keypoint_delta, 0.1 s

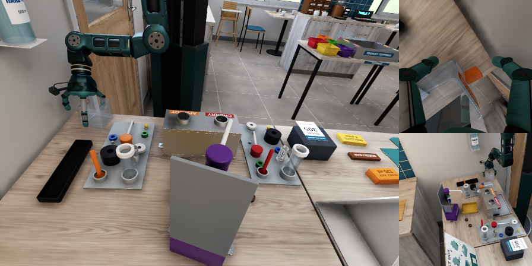R -397 466 657, -17 98 2, -38 -9 92, 116, tips 0 -66 153, 57 33 152, -57 33 152. Base. Camera 505, 6 62 78, 100 -10 0

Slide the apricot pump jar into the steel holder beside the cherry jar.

R500501500500500496497499504t500499500i500500500m500500500 B500500500
